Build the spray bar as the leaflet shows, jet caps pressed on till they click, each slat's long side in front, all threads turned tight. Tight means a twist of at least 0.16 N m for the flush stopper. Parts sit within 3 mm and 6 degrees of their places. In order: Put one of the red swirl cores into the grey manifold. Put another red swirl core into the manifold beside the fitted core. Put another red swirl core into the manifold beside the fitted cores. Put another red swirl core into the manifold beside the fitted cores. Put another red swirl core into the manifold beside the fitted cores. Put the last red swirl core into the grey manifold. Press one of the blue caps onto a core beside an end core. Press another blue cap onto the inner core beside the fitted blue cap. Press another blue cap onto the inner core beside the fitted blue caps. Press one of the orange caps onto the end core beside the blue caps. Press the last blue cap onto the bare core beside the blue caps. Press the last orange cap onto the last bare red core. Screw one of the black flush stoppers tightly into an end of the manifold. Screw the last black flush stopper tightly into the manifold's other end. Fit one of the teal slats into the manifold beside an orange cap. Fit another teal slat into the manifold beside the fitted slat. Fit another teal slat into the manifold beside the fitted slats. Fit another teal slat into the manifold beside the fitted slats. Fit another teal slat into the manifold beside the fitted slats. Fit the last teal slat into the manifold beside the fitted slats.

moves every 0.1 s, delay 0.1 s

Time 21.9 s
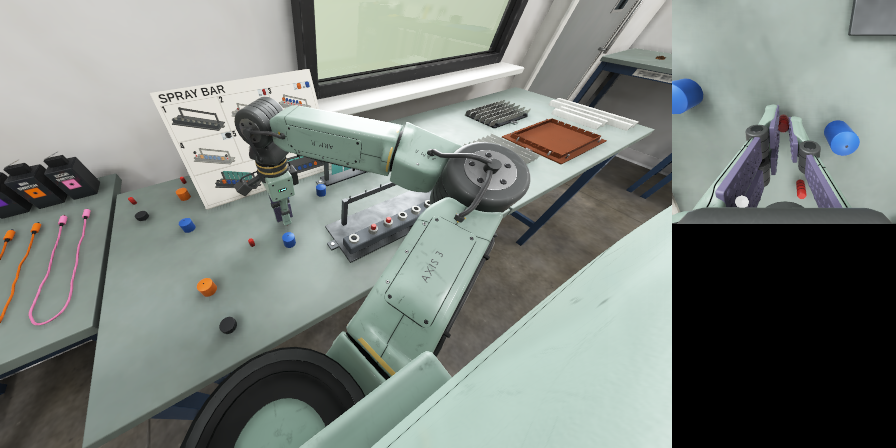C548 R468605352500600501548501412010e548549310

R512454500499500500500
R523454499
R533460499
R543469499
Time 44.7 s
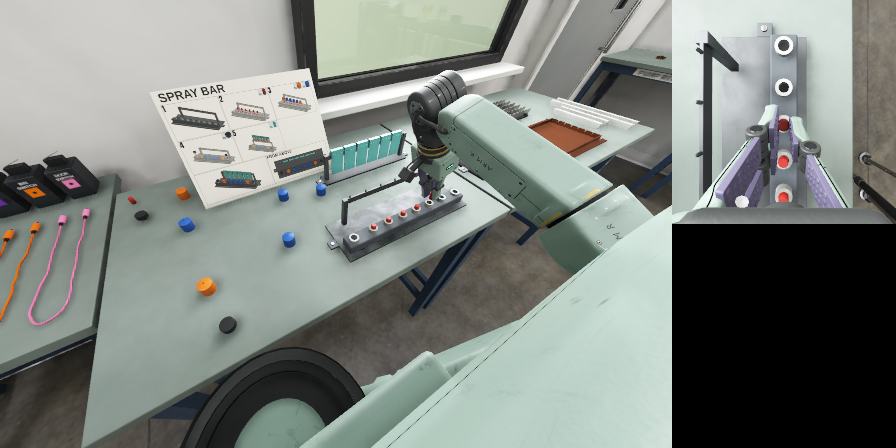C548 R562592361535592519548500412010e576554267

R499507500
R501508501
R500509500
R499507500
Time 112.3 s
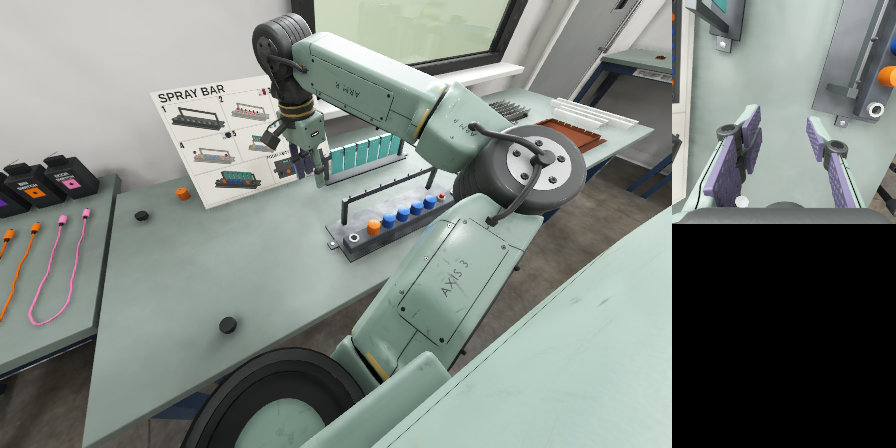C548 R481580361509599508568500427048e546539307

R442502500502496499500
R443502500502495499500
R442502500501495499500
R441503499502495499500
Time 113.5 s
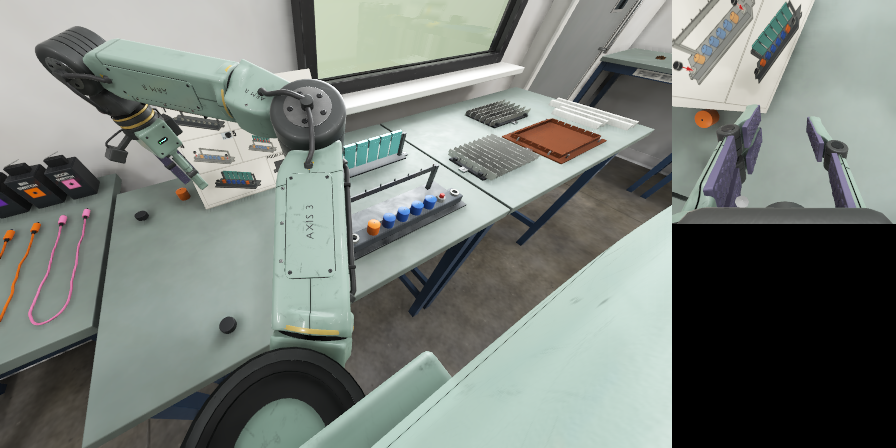C548 R412582363513598517580499440048e489537327

R452505530503496499500
R458514534503495499500
R467523531503495500500
R480528523502496500500
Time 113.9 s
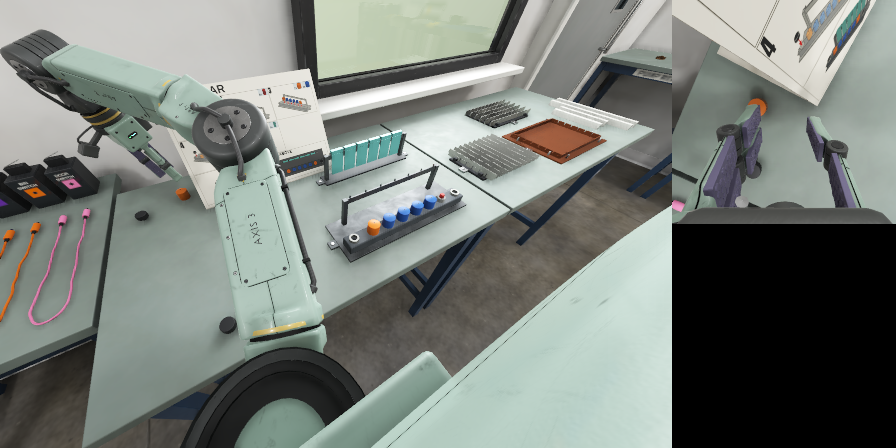C548 R392585374514597519584499445048e464543325

R491526512502498500500
R498517506
hold
hold
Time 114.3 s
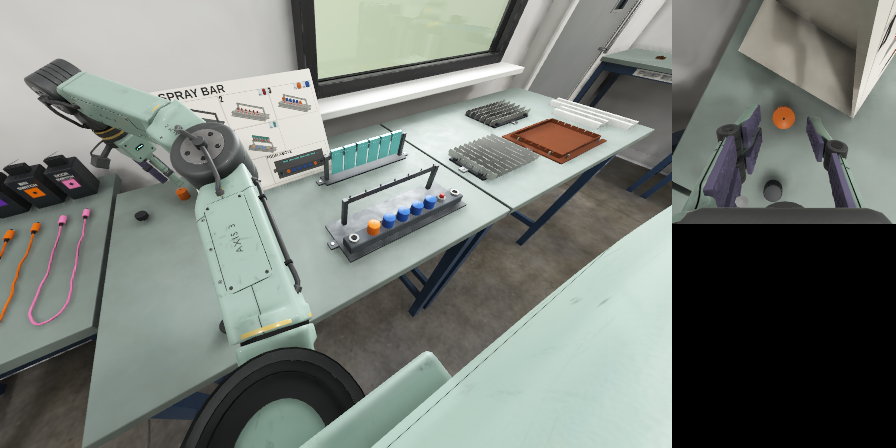C548 R386595380513597522586500448048e456549324

hold
hold
R500502500
R500510500
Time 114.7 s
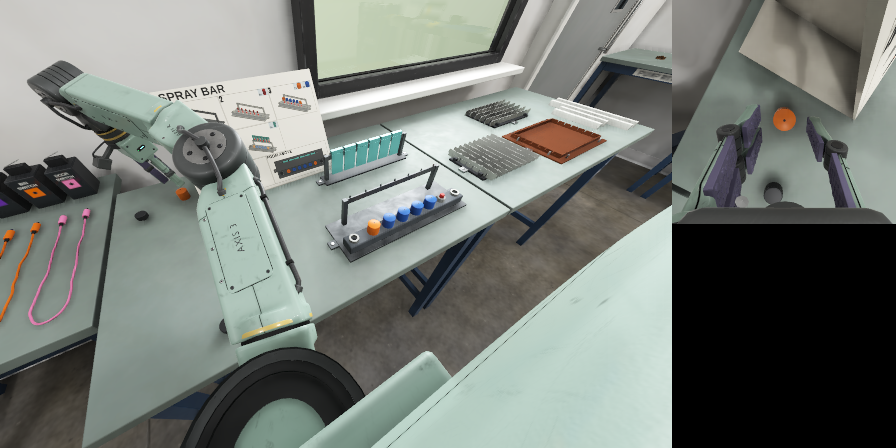C548 R386595380513597522586500448048e457549324

R501519500
R501523500
R500522500
R499517500
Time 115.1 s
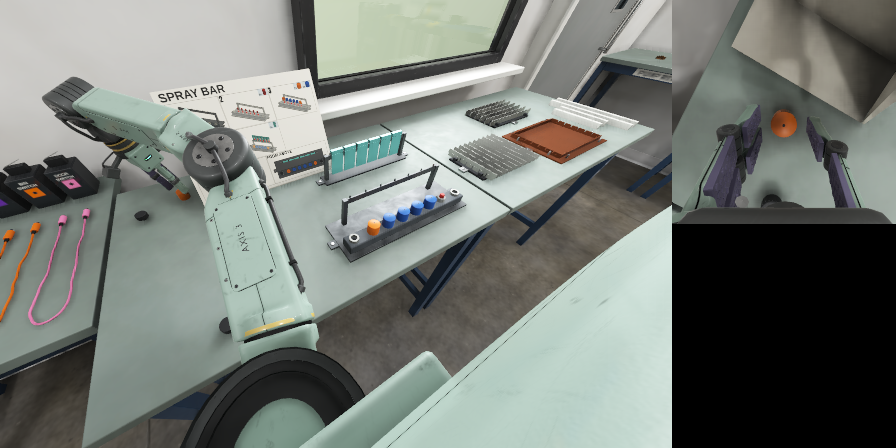C548 R386603380513597522585500448048e458553326

R500512500
hold
R500502500
hold
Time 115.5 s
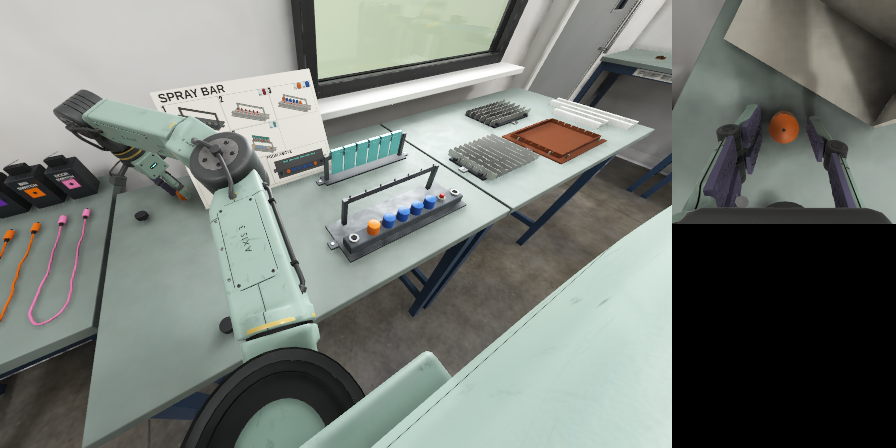C548 R386606380513597522585500448048e459554327

R500500500500500500467
hold
hold
hold
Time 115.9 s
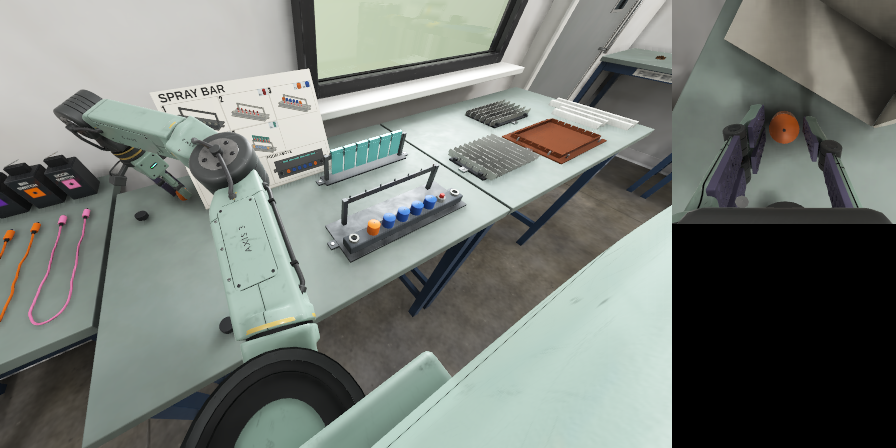C548 R386606380513597522585500448036e459554327

hold
hold
hold
hold
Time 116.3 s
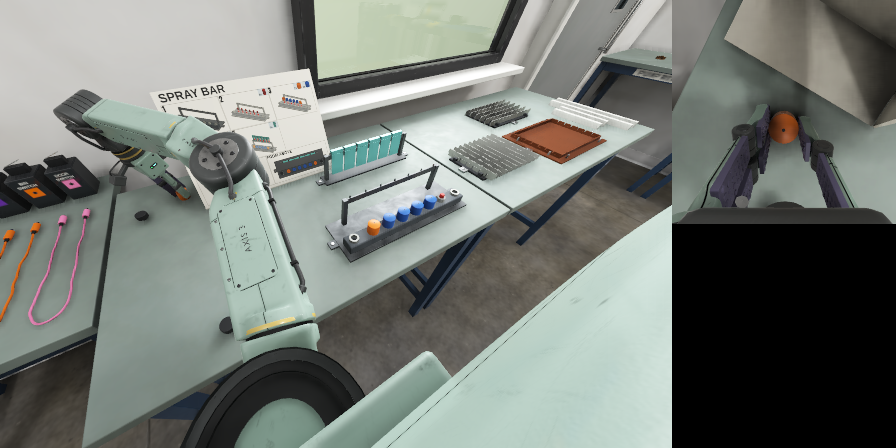C548 R386606380513597522585500448028e459554327

hold
hold
R500486499
R502471498
R508458492499502500500
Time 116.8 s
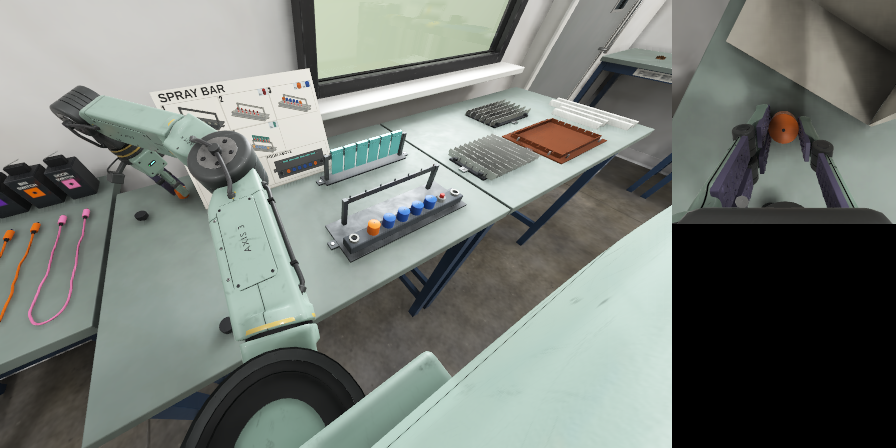C548 R386601380513597522586500448028e459551326

R516455485498504501500
R527464475498504501500
R538478467498504501500
R547490469498504501500
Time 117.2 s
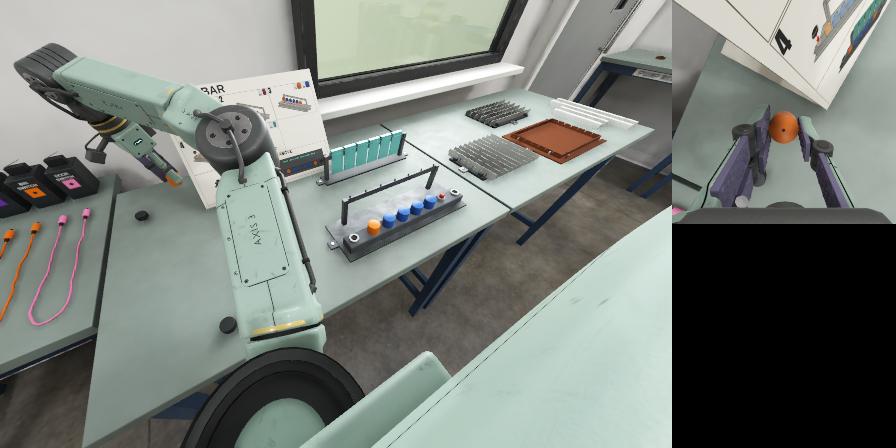C548 R396586370513597520583501444028e472542327

R552494476497505501500
R555496484496505500500
R558497490497505500500
R559497496497504501500
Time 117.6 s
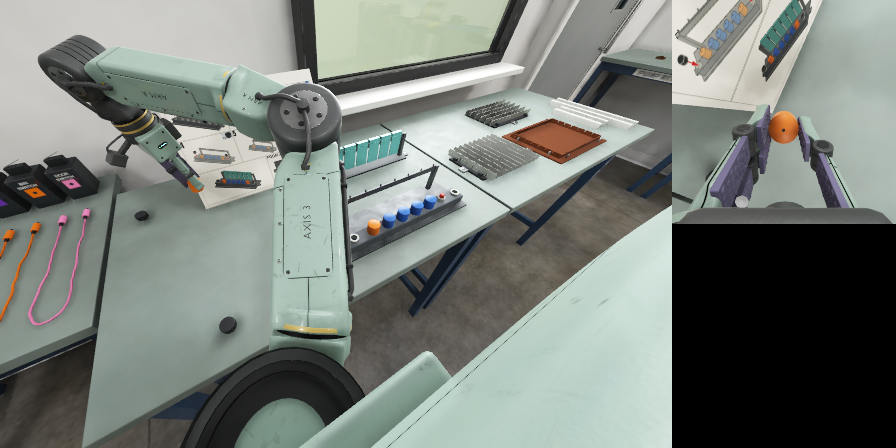C548 R415584363512598517580501439028e491538327

R559496499497504501500
R560496501497505501500
R559497502498505501500
R558497503498504501500
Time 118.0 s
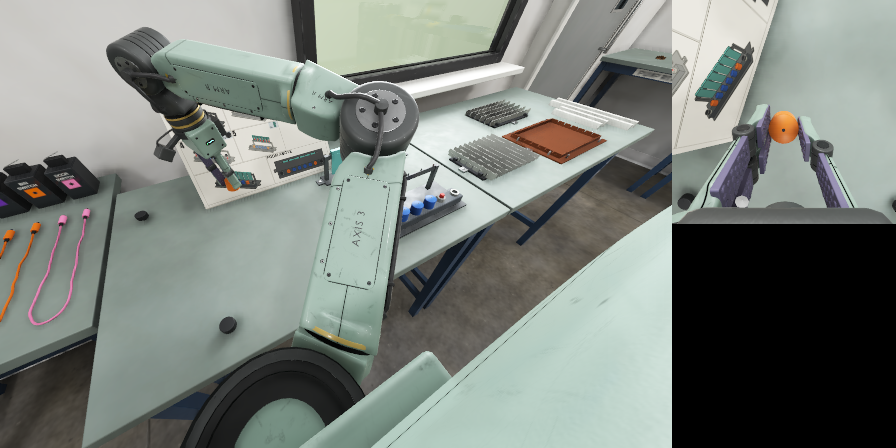C548 R439583362511598514576501435028e514536323

R559496503498504501500
R558496503498504501500
R559496503498505501500
R559497503498505501500
